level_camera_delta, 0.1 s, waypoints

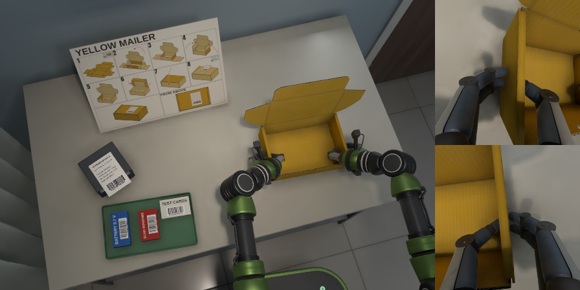R 400 1313 449, -9 85 53, 99 0 16, 8, tips 0 -15 145, 12 10 146, -12 10 146. L 166 1302 421, 14 82 56, 95 -26 14, 5, tips 0 13 144, 12 -9 145, -12 -11 145. Base. Camera 2144, 1 94 33, 100 -1 0

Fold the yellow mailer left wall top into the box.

R497432500499500500517t500492500i500510500m500510500 L500499500499499504495t500497499i500502499m500504498 B500500500
